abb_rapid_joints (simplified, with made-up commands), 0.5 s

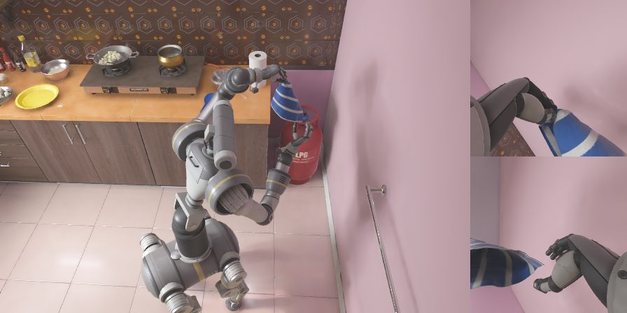R joints 53 -1 -32 96 46 39 41, 683 13 295, 37 58 72, 43 -80 42, 49, tips 13 9 104, 18 70 105, 3 70 105, -10 70 102, -22 69 93. L joints 126 33 -40 119 -135 93 -131, 617 81 530, 72 -19 -67, -65 17 -74, 0, tips 12 -32 105, 18 -40 105, 3 -39 106, -10 -39 102, -23 -40 92. Torso joints 153. Camera -198 -991 1421, 32 62 -71, 87 -49 -4
T_ROB_R: MoveAbsJ [52.6,-1.3,-31.7,95.6,46.4,39.2,41.0], v10, fine, tool0;
T_ROB_R: g_MoveTo 48.6;
T_ROB_R: Set_thumb [12.6,8.9,104.4];
T_ROB_R: Set_index [17.6,70.0,105.0];
T_ROB_R: Set_middle [3.4,70.1,105.3];
T_ROB_R: Set_ring [-10.4,70.4,102.2];
T_ROB_R: Set_little [-22.4,69.1,93.2];
T_ROB_L: MoveAbsJ [125.9,33.2,-39.8,118.7,-134.9,93.4,-130.6], v10, fine, tool0;
T_ROB_L: g_MoveTo 0.0;
T_ROB_L: Set_thumb [11.6,-32.0,104.7];
T_ROB_L: Set_index [17.8,-40.4,104.9];
T_ROB_L: Set_middle [3.1,-39.0,106.0];
T_ROB_L: Set_ring [-10.4,-38.6,102.5];
T_ROB_L: Set_little [-23.4,-39.8,91.9];
Set_torso [152.6];

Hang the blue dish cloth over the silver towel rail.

T_ROB_R: MoveAbsJ [55.5,-1.6,-34.2,98.1,54.5,38.0,31.9], v80, fine, tool0;
T_ROB_R: g_MoveTo 34.9;
T_ROB_R: Set_thumb [12.7,16.4,104.5];
T_ROB_R: Set_index [17.6,62.9,105.0];
T_ROB_R: Set_middle [3.4,63.0,105.3];
T_ROB_R: Set_ring [-10.4,63.2,102.3];
T_ROB_R: Set_little [-22.8,63.7,91.9];
T_ROB_L: MoveAbsJ [125.8,33.2,-39.8,118.7,-135.0,93.3,-130.6], v10, fine, tool0;
T_ROB_L: Set_thumb [18.9,-70.4,80.4];
T_ROB_L: Set_index [14.9,-19.1,92.6];
T_ROB_L: Set_middle [4.9,-26.7,98.7];
T_ROB_L: Set_ring [-10.4,-39.1,102.4];
T_ROB_L: Set_little [-23.5,-39.8,91.9];
